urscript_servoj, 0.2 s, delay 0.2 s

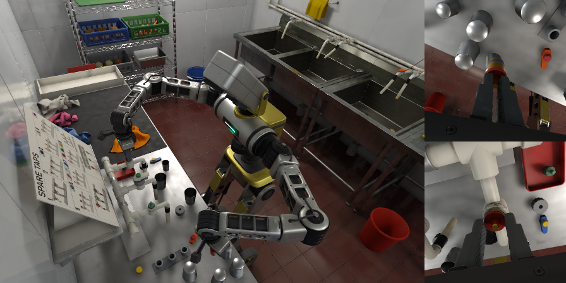R joints 98 37 -94 85 -84 91 -132, 504 -187 237, 0 0 -100, 1 -100 0, 26. L joints 106 70 -105 105 -76 97 -130, 376 338 222, -20 -5 -98, 26 -97 -1, 8. Torso joints 429. Base. Camera 643 662 1095, -41 -61 -68, -86 51 7
servoj([1.7130, 0.6523, -1.6423, 1.4901, -1.4617, 1.5961, -2.3123]) # right
rq_move(196) # right
servoj([1.8530, 1.2140, -1.8344, 1.8293, -1.3234, 1.6874, -2.2721]) # left
rq_move(237) # left
set_torso([0.429])
set_base([0.000, 0.000, 0.0000])

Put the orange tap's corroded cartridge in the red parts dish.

servoj([1.7677, 0.5994, -1.5995, 1.5199, -1.4604, 1.6116, -2.2917]) # right
rq_move(255) # left
